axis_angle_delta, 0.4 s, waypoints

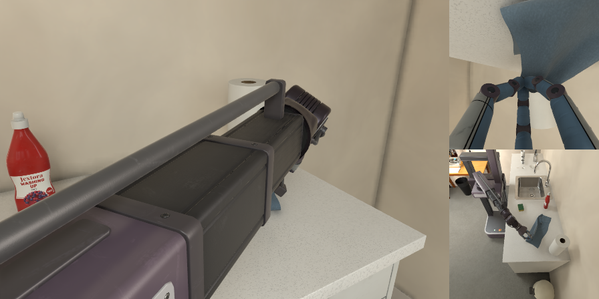R 714 539 1013, 36 67 -65, -49 73 48, 0, tips 0 -7 148, 7 3 148, -7 2 147. Camera 250 -27 1330, 48 80 -37, 86 -51 1

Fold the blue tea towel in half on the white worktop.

position: 1.0 1.0 -1.2; rotation: -0.65 0.68 -0.33 4.5; gripper: 5.0; thumb: 0.0 3.3 -2.4; index: -3.9 -2.2 -3.9; middle: 3.8 -2.0 -3.8
